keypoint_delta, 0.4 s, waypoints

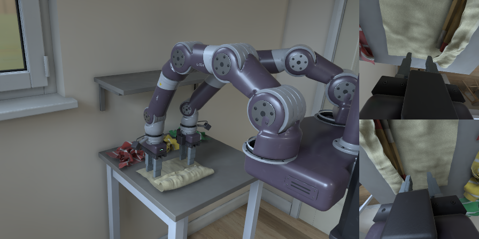R 56 582 1098, 0 100 0, -62 0 78, 40. L -72 583 998, -1 100 0, 62 0 -78, 40. Base. Camera 1407, 2 35 94, 100 -5 0

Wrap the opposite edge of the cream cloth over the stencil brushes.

R496503504501500500501501500 L496503504501500500501501500 B545500500
